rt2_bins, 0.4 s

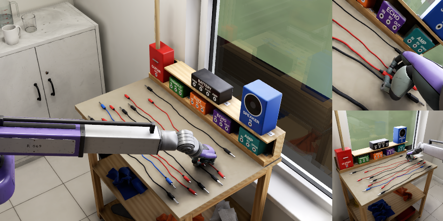R 849 -13 838, -1 4 -100, 95 32 0, 0, tips 18 36 105, 20 55 103, 7 33 74, -8 29 68, -17 31 60. Base. Camera 362 -1156 2053, 22 76 -61, 96 -28 0

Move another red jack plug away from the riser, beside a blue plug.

0 127 132 145 128 128 128 254 130 134 123 130 124 122 128 128 125 128 128 126 127 128 125 128 128 128
